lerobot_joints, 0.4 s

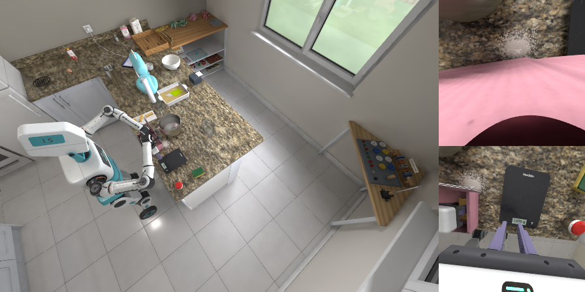R joints 100 35 -85 98 -83 103 -116, 461 -162 127, 1 -7 -100, 0 -100 7, 30. L joints 106 10 -115 83 109 -71 67, 479 21 15, 0 -1 -100, 0 -100 1, 39. Torso joints 374. Base. Camera 483 -923 1378, 30 37 -88, 79 -62 1
{"right_j1.pos": 99.6, "right_j2.pos": 34.7, "right_j3.pos": -85.1, "right_j4.pos": 97.6, "right_j5.pos": -82.8, "right_j6.pos": 102.5, "right_j7.pos": -116.3, "right_grip.pos": 23, "left_j1.pos": 105.9, "left_j2.pos": 10.3, "left_j3.pos": -114.6, "left_j4.pos": 83.4, "left_j5.pos": 109.4, "left_j6.pos": -70.8, "left_j7.pos": 66.7, "left_grip.pos": 31, "t1.pos": 374.1, "forward.pos": 0.0, "left.pos": 0.0, "turn_left.pos": 0.0}

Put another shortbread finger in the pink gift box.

{"right_j1.pos": 99.6, "right_j2.pos": 34.7, "right_j3.pos": -85.0, "right_j4.pos": 97.6, "right_j5.pos": -82.7, "right_j6.pos": 102.6, "right_j7.pos": -116.4, "right_grip.pos": 23, "left_j1.pos": 112.3, "left_j2.pos": 11.6, "left_j3.pos": -111.0, "left_j4.pos": 83.0, "left_j5.pos": 114.6, "left_j6.pos": -77.4, "left_j7.pos": 65.3, "left_grip.pos": 31, "t1.pos": 373.2, "forward.pos": 0.0, "left.pos": 0.0, "turn_left.pos": 0.0}
